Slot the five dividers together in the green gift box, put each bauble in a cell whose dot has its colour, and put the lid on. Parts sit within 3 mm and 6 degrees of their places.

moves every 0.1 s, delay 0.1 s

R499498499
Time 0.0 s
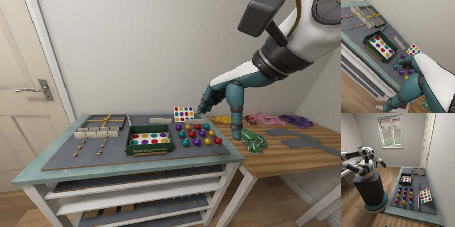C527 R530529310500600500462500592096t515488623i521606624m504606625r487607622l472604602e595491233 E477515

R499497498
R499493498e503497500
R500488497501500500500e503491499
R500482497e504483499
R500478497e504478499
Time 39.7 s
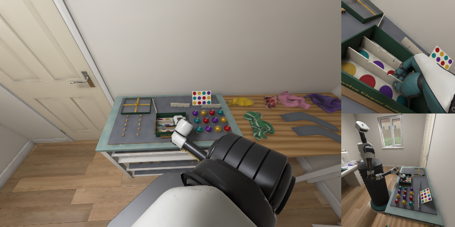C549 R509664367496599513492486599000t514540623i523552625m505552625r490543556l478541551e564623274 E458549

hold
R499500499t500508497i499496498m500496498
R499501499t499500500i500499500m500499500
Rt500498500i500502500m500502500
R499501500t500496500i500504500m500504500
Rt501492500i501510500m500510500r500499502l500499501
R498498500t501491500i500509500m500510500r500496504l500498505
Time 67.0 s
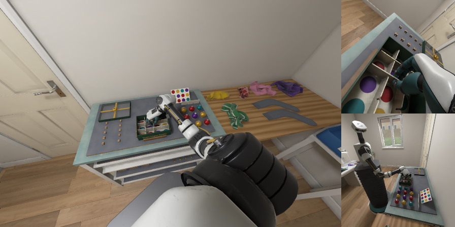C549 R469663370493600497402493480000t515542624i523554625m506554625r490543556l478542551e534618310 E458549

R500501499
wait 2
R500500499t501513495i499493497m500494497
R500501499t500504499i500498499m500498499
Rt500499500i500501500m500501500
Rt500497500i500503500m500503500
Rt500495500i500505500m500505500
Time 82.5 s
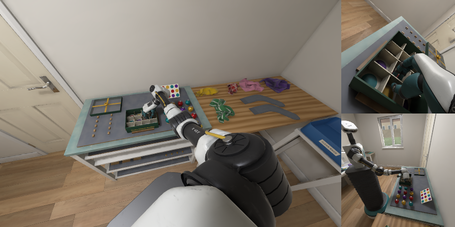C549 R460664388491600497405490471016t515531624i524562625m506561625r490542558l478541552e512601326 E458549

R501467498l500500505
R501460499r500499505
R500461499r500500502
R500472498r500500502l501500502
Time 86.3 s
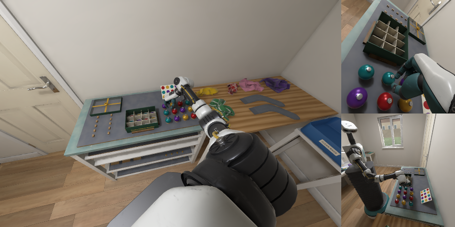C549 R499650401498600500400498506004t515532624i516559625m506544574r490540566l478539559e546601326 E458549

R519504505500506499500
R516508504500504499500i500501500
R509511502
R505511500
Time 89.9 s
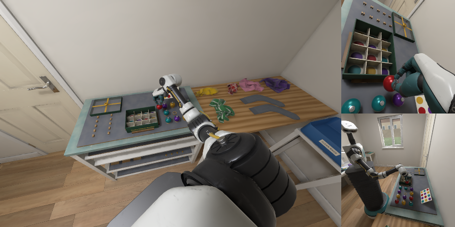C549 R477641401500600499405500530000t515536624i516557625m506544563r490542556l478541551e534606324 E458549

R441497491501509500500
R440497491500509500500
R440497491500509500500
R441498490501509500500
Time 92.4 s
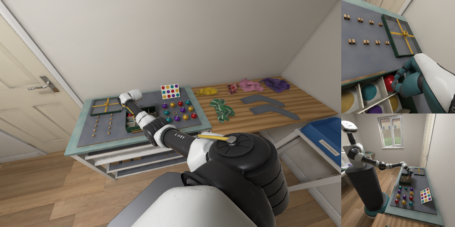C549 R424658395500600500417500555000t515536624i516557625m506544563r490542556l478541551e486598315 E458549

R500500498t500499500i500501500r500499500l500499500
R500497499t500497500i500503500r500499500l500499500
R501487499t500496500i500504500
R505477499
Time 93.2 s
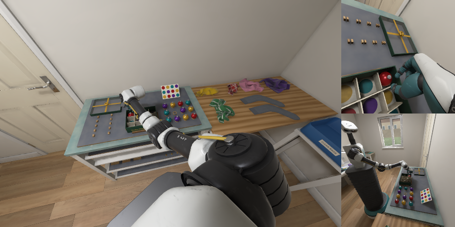C549 R432651395500600501417500556007t515532624i516562626m506544565r490540558l478540553e493604314 E458549

R558499505499502500500r500500504
R558500505499502500500m500501504r500500502l500499504
R558499505500502500500r500500502l500500502
R558499505500502500500m500500502r500500502l500500502
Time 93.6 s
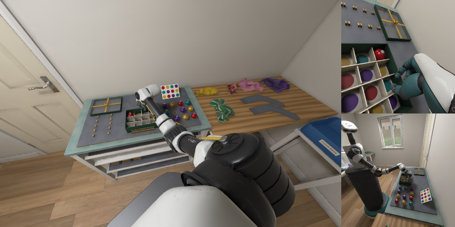C549 R453651397500600500419500558006t515531624i516563626m506543572r490540564l479539558e509612314 E458549

R558499505500502500500m500501502
R558499505500502500500
R557500505500502500500
R554502504500502500500
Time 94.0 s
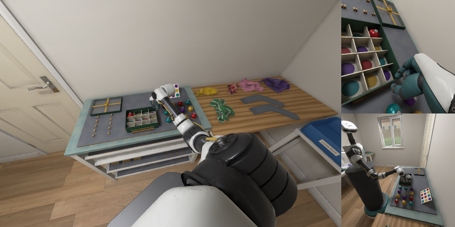C549 R473651399500600500420500560007t515531624i516563626m506543574r490540566l479539559e530614316 E458549

R539509503
R523515501
R508513499
hold
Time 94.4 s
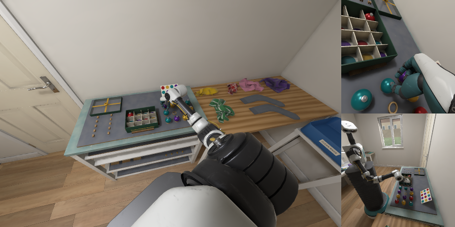C549 R491654401499600500421499561007t515531624i516563626m506544574r490540566l479539559e545612316 E458549

hold
hold
R500504500t500505500i500494500
R500508500
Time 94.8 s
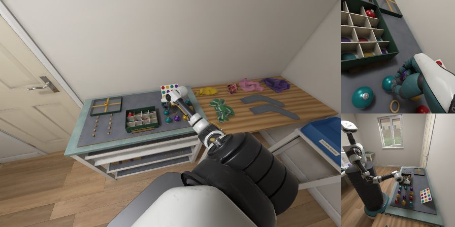C549 R492656401500600500421500561007t515531624i516563626m506544574r490540566l479539559e546612315 E458549

R499507499t500505500i500494500
Rt500501500
Rt500506498i501493498m500500499r500500499l500500499
R500500499t501511496i502489496m500500497r500500497l500500497
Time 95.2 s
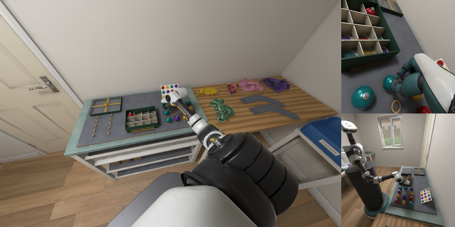C549 R492658402500600500421499561002t515534625i516558626m506544574r490540566l479539559e544613315 E458549

Rt502514495i503487494l501500497
Rm500500497r500500497
Rt501512496m500500497r500500497l501501498
R500497498i501487495m500500497l501501498
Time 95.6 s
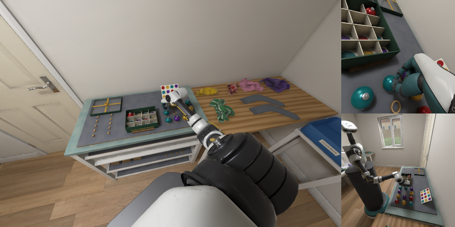C549 R492659402500600500421499561000t515536624i517558625m506544571r490540563l479539557e544613315 E458549

R500486498m500500497r500500497l500500498
R499472498m500500497r500500497l500500498
R492456497
R483449494t501511496m500500497r500501497l500501498
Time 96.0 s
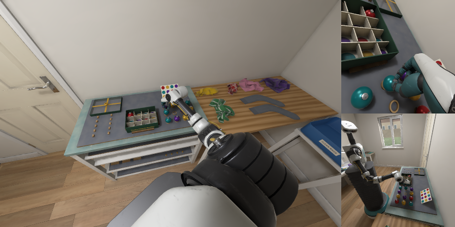C549 R492654401500600500421500562000t515536624i516558625m507544568r490540560l479540554e546612316 E458549

R466458489
R451476483
R440493479m500501498r500501499l500501499
R437499479
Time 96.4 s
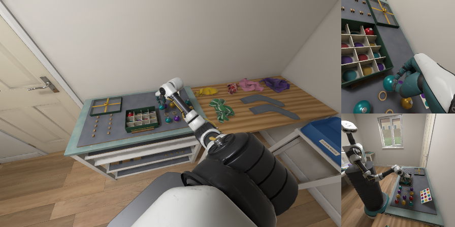C549 R481640398500600500421499562000t515536624i516557625m507544565r490541557l479541552e538612317 E458549

R439502480
R439503480m500500499r499501499
R440503479
R440503479
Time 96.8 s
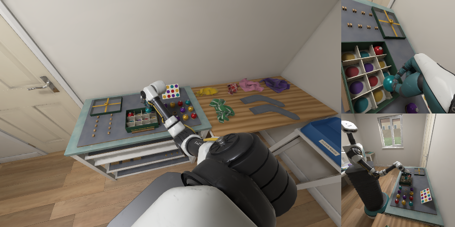C549 R458641391500600500421500562000t515536624i516557625m507545563r490542556l478542551e515616311 E458549

R440502479500501499500
R441504480
R454508484
R470513489
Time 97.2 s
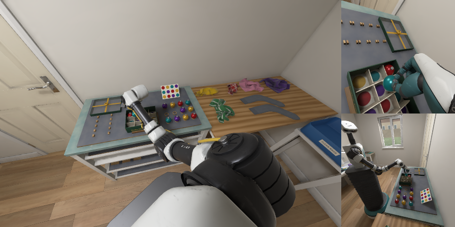C549 R435643384501600500422501562000t515536624i516557625m507545563r490542556l478542551e495613305 E458549

R488510494
R497504497
hold
hold
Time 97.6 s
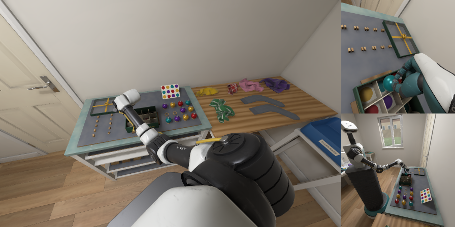C549 R427647381501600500422501562000t515536624i516557625m507545563r490542556l478542551e490611302 E458549

hold
R499505499
R499512500
R500520500
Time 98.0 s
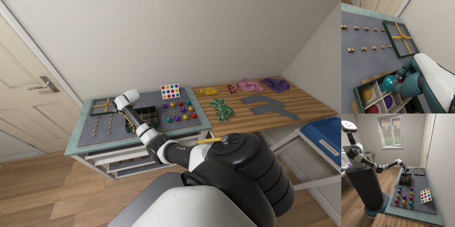C549 R427647381501600500422500562000t515536624i516557625m507545563r490542556l478542551e490611302 E458549

R500522500
R500520499
R500513499
R500506498
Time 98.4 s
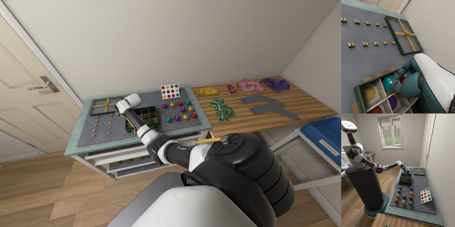C549 R427656382501600500422501562000t515536624i516557625m507545563r490542556l478542551e490612302 E458549

hold
hold
hold
R500499499t501509497i502490497r500501500
R500500499t500503499i500497499
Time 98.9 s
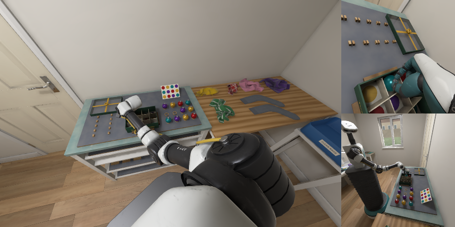C549 R427658382501600500422501562000t515536624i516557625m507545563r490542556l478542551e490612302 E458549

Rt500499500i500501500r500499500
R500497499t500497500i499503500r500499500
R501485499t500496500i500503500
R506475502
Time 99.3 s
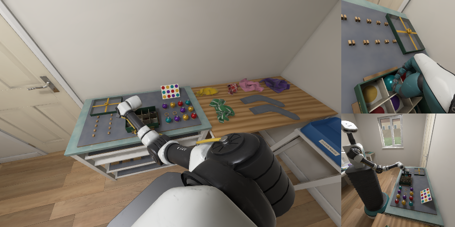C549 R427658382501600500422501562003t515534624i516559625m507545563r490542556l478542551e491612302 E458549

R522475511i500502500m500499503r500499502l500499501
R541484521500501500500r500499504l501497503
R554493527i500502500m500499507l501498505
R557497529500502500500t500499501m500500505r500500506l500499503
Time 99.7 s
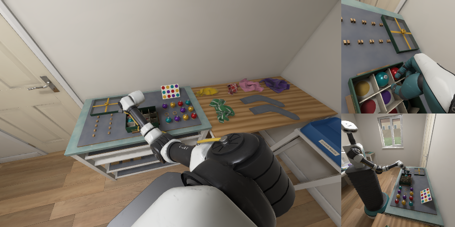C549 R434651386501600500422500563007t515532624i516562625m507544565r490541558l478540552e495613305 E458549

R556499529m500500503r500500505l500500502
R555499529500502500500m500500502r500500504l500500502
R555499528i499500500m499500502
R555499528500502501500r500500502l501500502
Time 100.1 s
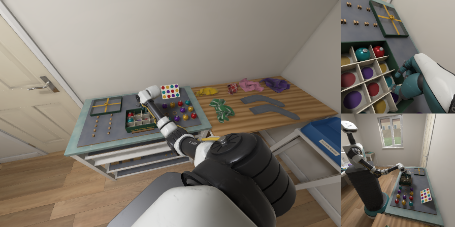C549 R456651397500600500423500564008t515530625i516564625m507544570r490540564l478539556e511614313 E458549

R557499529500502500500m500500502
R557499529500502500500m500500502l501500502
R556498529501502500500m500500502
R556499528m500500502l500500501
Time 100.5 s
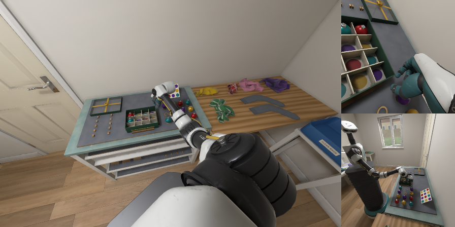C549 R477651408500600500425500566009t515530625i515564626m506544572r490540566l479539558e526610320 E458549

R555499528501502500500
R552500527500502500500
R540508520
R524515511
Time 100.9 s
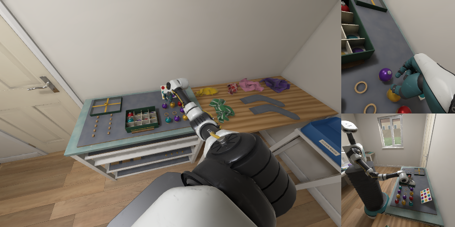C549 R498651419500600500426500568008t515530625i515564626m506544574r490540566l479539559e536603327 E458549

R509514503
hold
hold
hold
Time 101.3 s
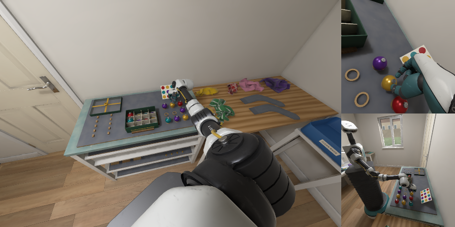C549 R504656423500600500427500568008t515530625i515564626m506544574r490540566l479539559e536600329 E458549

hold
R500502498t500506500i501494500
R499506499
R499506499t500506500i501494500
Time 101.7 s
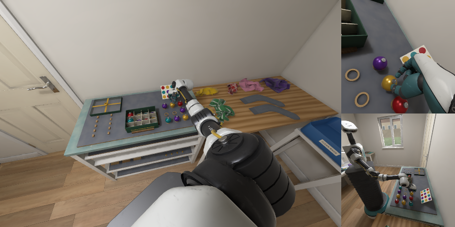C549 R504657423500600500427500568007t515531625i515563626m506544574r490540566l479539559e536600329 E458549

Rt500506500i501494500
Rt500505498i500496498
Rt501510496i501492497m500500498r500500498l500500498
Rt501514494i502488495m500500497r500500497l501500497
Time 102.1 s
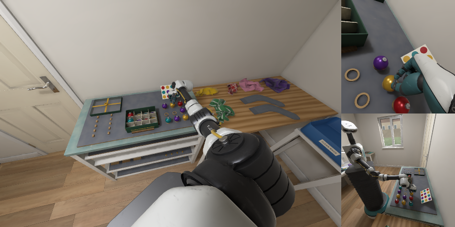C549 R504658423500600500427500568001t515535626i516558626m506544574r490540566l479539559e535600330 E458549

Ri502487495m500500497
Rm500500497r500500497l501501497
R501497498m500500497r500500497
R501486498m500500497l500500498
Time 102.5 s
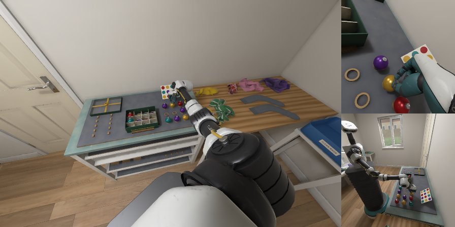C549 R504659423500600500427500568000t515537624i516558625m506544571r490540563l479539556e535600330 E458549

R499472497t502512496m500500497r500500497l500500498
R491457492
R481453483m500500497r500501497l500501498
R467464473500499500500
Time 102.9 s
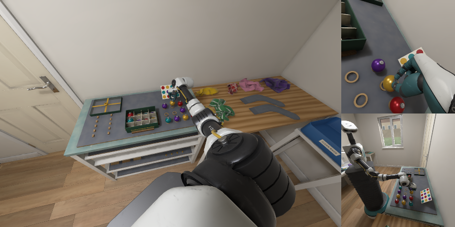C549 R503651422500600500427500568000t515536624i516558625m507544567r490540560l479540553e538600328 E458549

R456480465
R449494461500498500500m500500497r500501498l500501499
R447497460500498500500
R448498461500498500500
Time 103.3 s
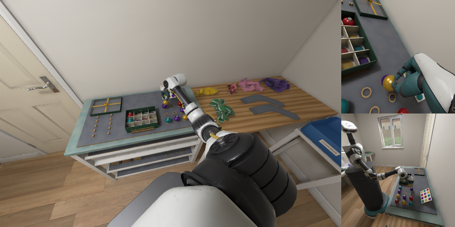C549 R488641411500600500426500567000t515536624i516558625m507544565r490541558l478541552e537607323 E458549

R448498460500498500500m500501499r499501499l500501499
R449497461500498500500
R449497460
R449497461499498500500
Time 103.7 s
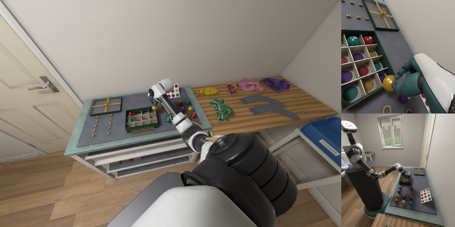C549 R469641397500600501424500565000t515536624i516558625m507545563r490542556l478542551e524615314 E458549

R448497460
R449498461500498500500
R449498461500498500500
R450499461500498500500
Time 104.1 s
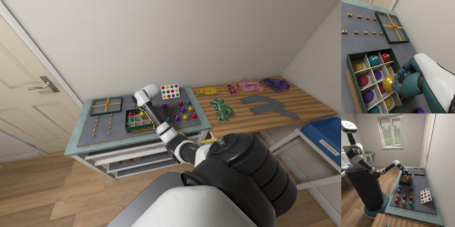C549 R449641382500600500423500564000t515536624i516558625m507545563r490542556l478542551e507618304 E458549

R452501462500498500500
R465510472
R479517483
R493516493
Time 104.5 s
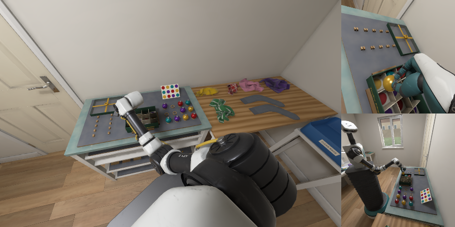C549 R432642370500600500422500562000t515536624i516558625m507545563r490542556l478542551e492618292 E458549

hold
hold
R500498499
hold
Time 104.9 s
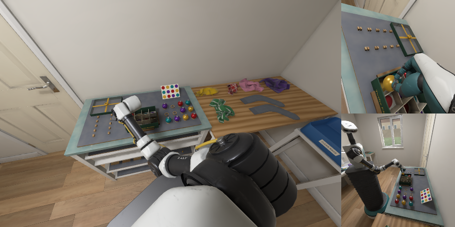C549 R430647368500600500422500562000t515536624i516558625m507545563r490542556l478542551e492618290 E458549

R499502499
R499508499
R500516500
R500522499
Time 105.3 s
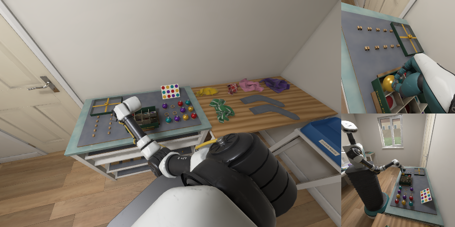C549 R430649368500600500422500562000t515536624i516558625m507545563r490542556l478542551e492618290 E458549

R500522499
R500518498
R500510499
hold
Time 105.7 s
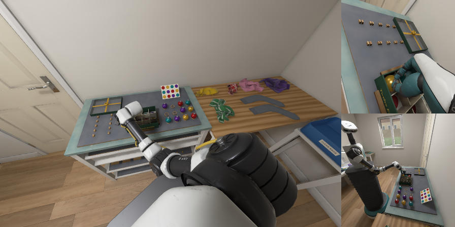C549 R430657368500600500422500562000t515536624i516558625m507545563r490542556l478542551e493619290 E458549

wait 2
R500499498t501506498i501494498
R500500498t500501500i500499500
Rt500498500i500502500
R500497499t500496500i499504500
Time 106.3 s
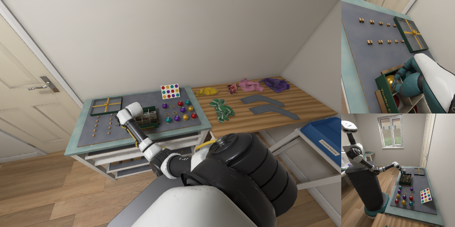C549 R430658368500600500422500562001t515536624i516558625m507545563r490542556l478542551e494619289 E458549

R501487499
R504477500500501500500t500497500m500500501
R517475503501505500500t500498500i500502500m500500502r500498503l500499501
R533483506500510500500m500498507r500498506l500498503
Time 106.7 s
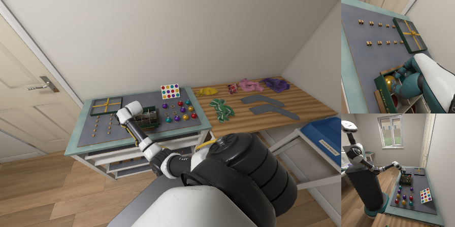C549 R431654368500600500422500562007t515532624i515562625m507545563r490542556l478542551e494619290 E458549

R548492509500515500500t500499500m500499504r500499505l500498505
R556496512500517500500m499499507r500500503l501499503
R558499512500518500500m499500505r500500502l502498503
R559499513500518499500m500500505r500500502l501498503
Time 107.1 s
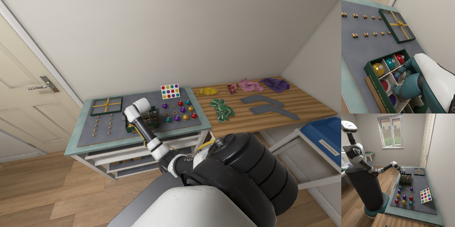C549 R446650372500600500433499574008t515531624i515563625m507544568r490541561l478540555e503623290 E458549

R558499512500518499500r500500502
R558499512500518499500m500500502r500500502
R559499512500518500500r500500502l501500501
R559499512500518500500r500500502l501501501
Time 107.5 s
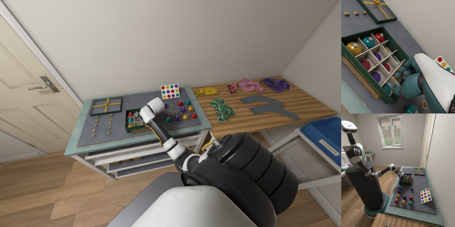C549 R468650377500600500453500588008t515531624i515563625m507543573r490540564l478538558e521627292 E458549

R559499513500518500500
R558499512500518499500l500501501
R558499513500518499500
R558499512500518500500
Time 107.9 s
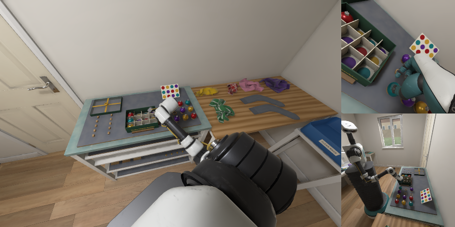C549 R491651382500600500475500597008t515531624i515563625m506543574r490541566l479539559e542625295 E458549

R558499512500518500500
R557499512500518500500
R553499512500518499500
R547502510500517499500
